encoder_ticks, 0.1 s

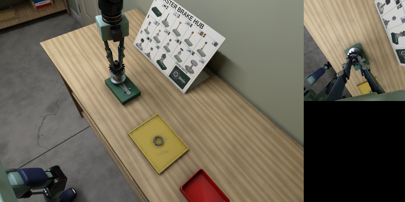R joints -26 42 -13 75 10 64 116, 591 191 1023, -1 1 -100, 97 -25 -1, 26. Torso joints 412. Base. Camera 317 -296 1573, 40 37 -84, 77 -64 8
1749,2531,1904,2904,2164,2772,3373,26,412,0,0,2048

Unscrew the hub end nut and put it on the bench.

1716,2539,1847,2903,2207,2775,3654,26,412,0,0,2048
